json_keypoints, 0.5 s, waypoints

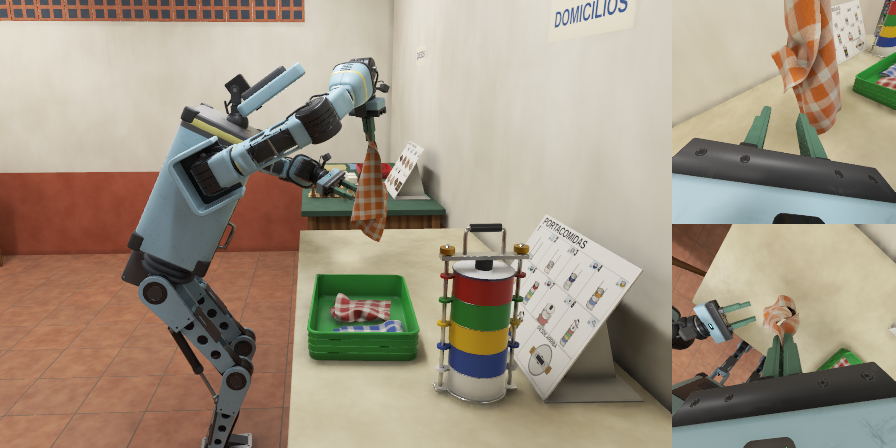R 528 -61 423, 17 19 -97, 74 -67 0, 2. L 491 57 221, 76 -57 -30, -65 -67 -36, 36. Base. Camera 264 -1730 580, 9 96 -25, 100 -9 0
{"right": {"points": [507.4, -84.2, 539.3, 519.4, -53.6, 423.4, 535.9, -68.5, 423.3]}, "left": {"points": [399.6, 125.6, 256.5, 472.9, 37.9, 210.5, 509.3, 75.7, 230.8]}, "base": [0.0, 0.0, 0.000]}

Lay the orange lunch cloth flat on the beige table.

{"right": {"points": [502.4, -79.0, 539.3, 519.7, -50.3, 423.4, 534.6, -71.1, 423.3]}, "left": {"points": [398.3, 111.4, 254.2, 482.5, 28.8, 218.4, 513.2, 67.7, 245.2]}, "base": [0.0, 0.1, 0.000]}
